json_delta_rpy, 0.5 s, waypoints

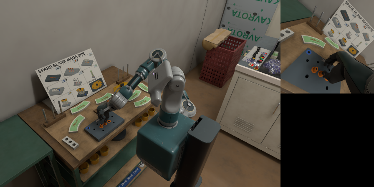R 467 -38 61, 1 1 -100, 100 -2 1, 14, tips 16 36 123, 24 65 126, 6 64 126, -10 40 66, -21 39 60. Base. Camera -206 537 936, 47 -64 -61, -78 -62 5

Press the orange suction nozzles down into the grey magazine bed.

{"arm": {"position": {"x": 7.6, "y": 0.6, "z": 11.8}, "rotation": {"roll": -0.7, "pitch": 0.4, "yaw": -0.2}, "grip": 0.27, "thumb": {"thumb_x": -1.2, "thumb_y": -12.5, "thumb_z": 2.3}, "index": {"index_x": -0.4, "index_y": 0.5, "index_z": 0.1}, "middle": {"middle_x": 0.0, "middle_y": -0.1, "middle_z": 0.0}, "ring": {"ring_x": 0.0, "ring_y": 0.0, "ring_z": 0.1}, "little": {"little_x": 0.5, "little_y": 0.2, "little_z": -0.6}}, "base": {"forward": 0.1, "left": 0.1, "turn_left": 0.0}}
